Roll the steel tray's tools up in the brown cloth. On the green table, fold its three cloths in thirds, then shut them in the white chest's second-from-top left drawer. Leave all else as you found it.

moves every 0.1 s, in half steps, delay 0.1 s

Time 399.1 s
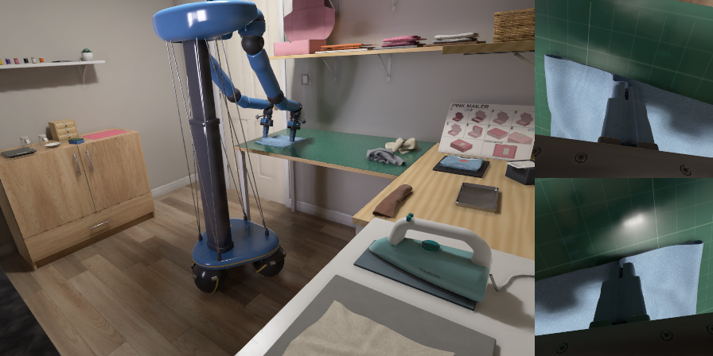C521 R537639785482596479438473427002e511553732 L490639825483596479562527573002e443555789

R510508512 L509510513
R507504508 L507506508
hold
hold
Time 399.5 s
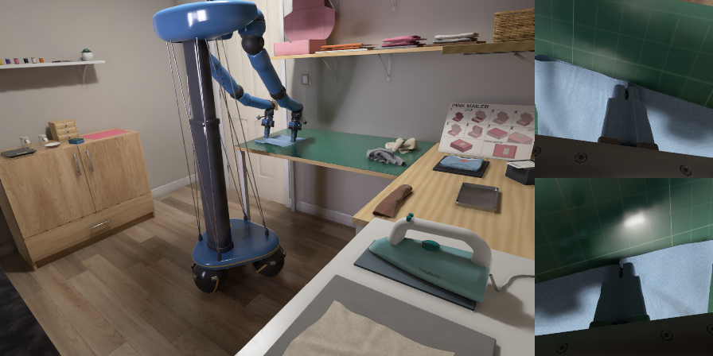C521 R539641788482596479438472427002e514548738 L492641828482596479562527573002e447550793

hold
hold
hold
R500500500500500500526 L500500500498500501526
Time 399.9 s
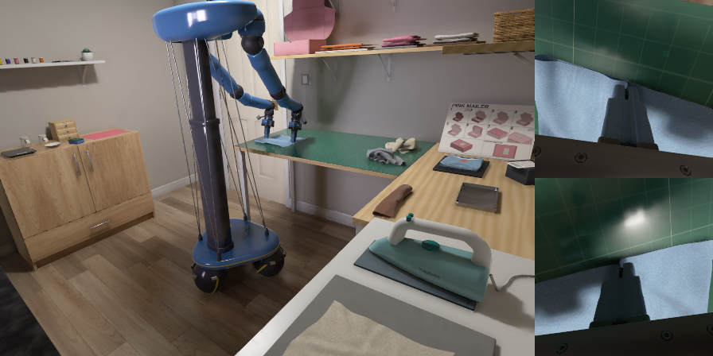C521 R539640787482596479438473427002e514548737 L492640828483596479562527573002e447550793

R500500500
hold
hold
hold
